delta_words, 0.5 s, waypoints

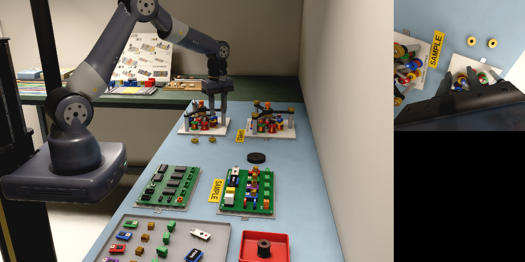R 65 445 1325, 0 100 0, -90 0 -44, 37. Base. Camera 540, -1 37 93, 100 3 0

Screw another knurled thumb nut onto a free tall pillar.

R left 22 down 37 near 62 ccw 64 B500500500
